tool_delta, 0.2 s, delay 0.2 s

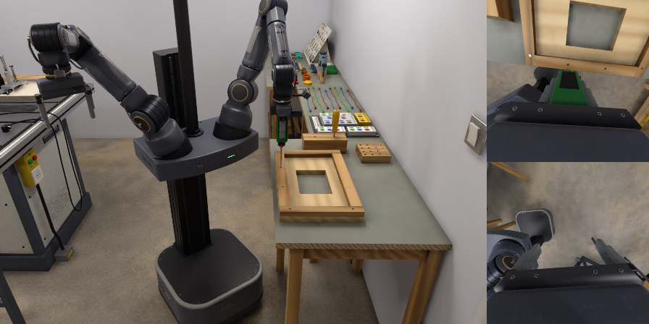R -500 409 991, 0 100 0, -83 0 -56, 110. L 133 608 1298, 1 100 1, -1 1 -100, 42. Base. Camera 810, -1 49 87, 100 2 0

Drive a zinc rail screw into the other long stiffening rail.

R500500500500500500500 L500498512499500501490 B500500500
